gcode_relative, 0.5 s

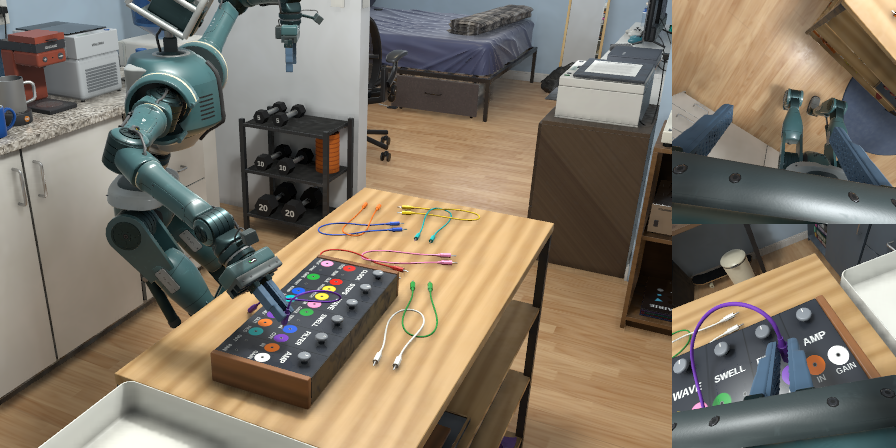R 410 -824 921, 66 -45 -61, -57 -82 -1, 11. L 331 251 1153, 0 0 -100, 0 -100 0, 110. Base. Camera 546 -1992 1621, -3 91 -41, 100 4 1

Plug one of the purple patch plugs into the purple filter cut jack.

T1 G91 G1 X-6.0 Y5.3 Z-9.2 A-5.0 B-6.8 C0.3 S0.0
